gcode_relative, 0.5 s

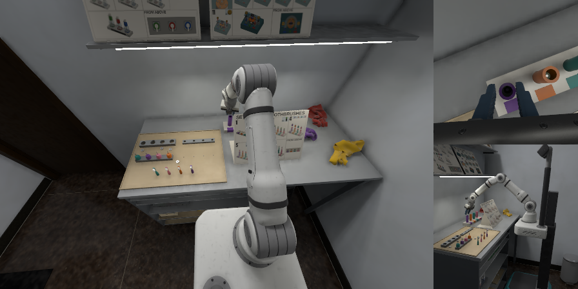R 771 0 141, 41 -13 -90, -29 -96 0, 30. Base. Camera 1 145 759, 63 -4 -77, -7 -100 0

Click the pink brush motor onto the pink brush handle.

G91 G1 X-41.7 Y78.4 Z9.0 A0.1 B0.5 C3.2 S32.8
